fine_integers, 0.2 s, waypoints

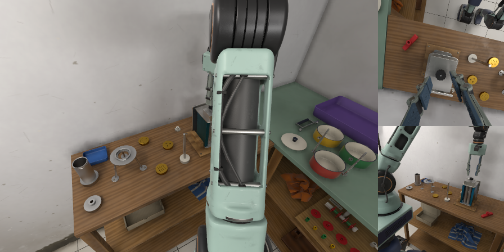R 499 -289 265, 1 0 -100, -44 90 0, 44. Base. Camera -6 95 668, 66 -36 -66, -48 -88 0
49873,-28926,26487,-7140,30539,-26,4410,0,0,0

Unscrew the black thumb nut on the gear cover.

50057,-28911,23300,-5658,30858,-9,4412,-1,53,0
